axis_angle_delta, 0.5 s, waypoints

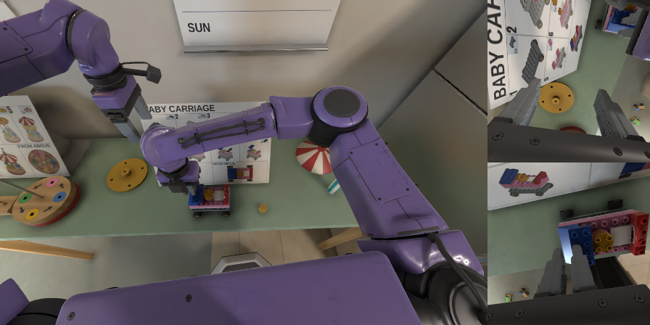R 365 126 128, 0 0 -100, -10 -100 0, 14. L 489 221 281, 0 0 -100, -100 10 0, 76. Base. Camera 120 -8 616, 55 -7 -83, -12 -99 0

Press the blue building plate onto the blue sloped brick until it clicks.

right position: 1.2 -4.7 3.4; rotation: 0.16 0.21 0.97 0.1; gripper: 5.4
left position: 0.0 0.0 0.0
base: 0.0 0.0 0.0
